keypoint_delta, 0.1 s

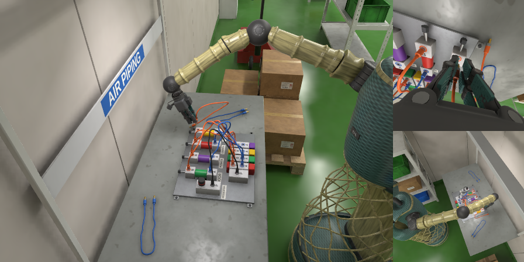R -65 964 1255, 40 92 -5, 15 -1 99, 13. Base. Camera 1078, -3 64 77, 100 4 0

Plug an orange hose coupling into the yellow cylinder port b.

R500527500515493510511493484 B500500500
